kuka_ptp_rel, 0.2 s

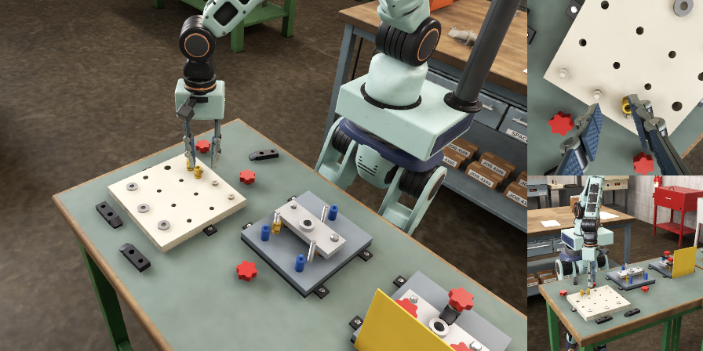R joints 2 36 -26 107 22 42 -89, 469 -183 953, -1 0 -100, 75 -66 -1, 37. Torso joints 424. Base. Camera 907 434 1543, -55 -53 -65, -73 68 7

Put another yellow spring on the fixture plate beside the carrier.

PTP_REL {A1 2.52, A2 0.83, A3 0.73, A4 -1.10, A5 0.44, A6 -0.14, A7 -2.42}
